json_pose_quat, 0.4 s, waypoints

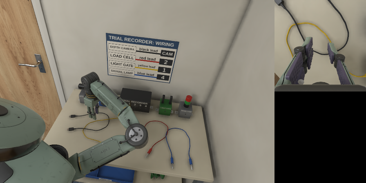R 595 133 90, 1 0 -100, 99 13 0, 33. Base. Camera 77 -431 933, 65 37 -66, 54 -84 7
{"arm": {"position": [0.595, 0.133, 0.090], "rotation": [0.003, 0.660, 0.751, 0.001], "gripper": 0.033}, "base": [0.000, 0.000, 0.000]}

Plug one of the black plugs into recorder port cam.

{"arm": {"position": [0.518, 0.180, 0.084], "rotation": [0.002, 0.451, 0.893, 0.001]}}
